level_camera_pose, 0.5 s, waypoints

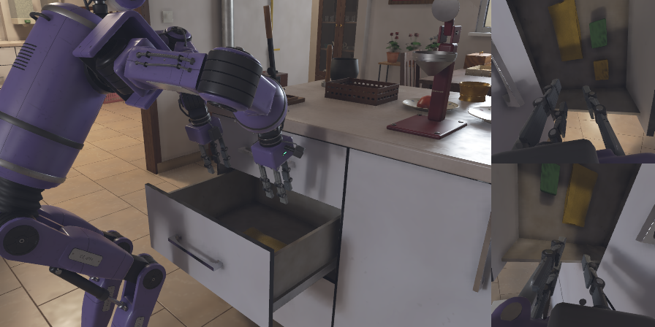R 103 475 1062, 22 95 22, 68 -31 67, 40. L -103 474 1271, 23 95 21, -68 31 -67, 40. Camera 1217, 0 35 94, 100 0 0
R526619516522595522568469567040 L474618568523595521432531433040

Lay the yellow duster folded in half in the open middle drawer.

R526617515522595521568469567040 L474617568522595522432531433040
